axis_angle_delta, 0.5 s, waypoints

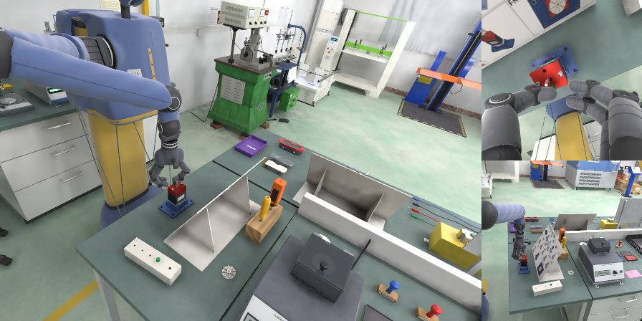R 612 -247 127, 0 1 -100, -47 -88 -1, 16, tips 0 -19 156, 15 20 160, -15 19 160. Base. Camera 1223 -786 826, -40 72 -57, 80 57 15

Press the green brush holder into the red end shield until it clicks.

position: -0.1 -0.2 -1.1; rotation: -0.71 0.68 -0.16 0.4; gripper: 2.0; thumb: 0.0 -0.4 0.6; index: 0.0 0.0 0.0; middle: 0.0 0.0 0.0
base: 0.0 0.0 0.0
